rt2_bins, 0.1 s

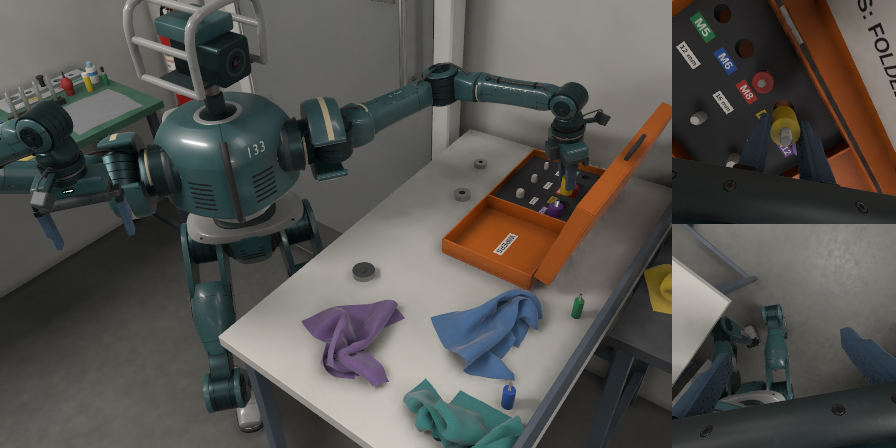R 299 -239 291, 0 0 -100, 0 -100 0, 110. L 174 742 91, 1 15 -99, 99 -13 -1, 26. Base. Camera 1143 55 879, -78 11 -62, 21 97 -9

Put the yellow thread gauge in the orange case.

0 128 128 128 128 128 128 0 128 128 126 127 127 128 221 128 128 128
